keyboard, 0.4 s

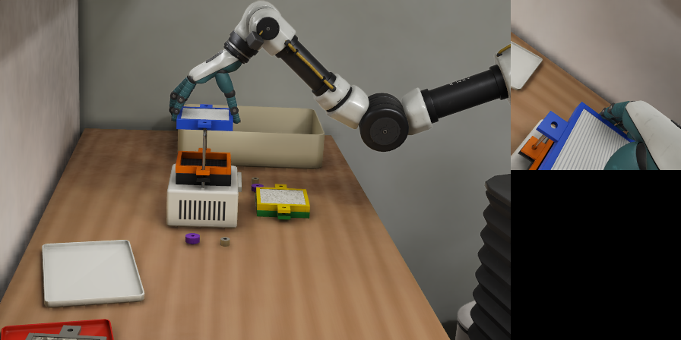R -79 414 1661, 0 100 -2, -100 0 -5, 96, tips 15 -14 122, 21 109 122, 4 108 124, -13 108 121, -27 101 104. Base. Camera 623, 1 30 95, 100 -5 0

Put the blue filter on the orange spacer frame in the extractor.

> f9 x4
